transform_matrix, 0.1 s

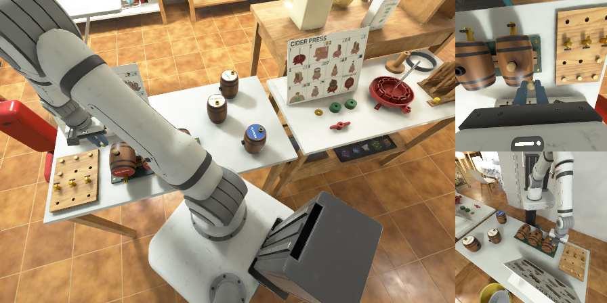R 595 41 166, 0 0 -100, 64 77 0, 16. Base. Head -55 61. Camera -39 96 833, 28 -40 -87, -82 -57 0
matrix: -0.771 0.637 0.003 0.595 0.637 0.771 0.003 0.041 -0.001 0.004 -1.000 0.166; gripper: 0.016
base: 0.000 0.000 0.000
head: -0.960 1.064

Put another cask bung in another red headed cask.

matrix: -0.771 0.637 -0.002 0.551 0.637 0.771 -0.001 -0.008 0.001 -0.003 -1.000 0.179; gripper: 0.000
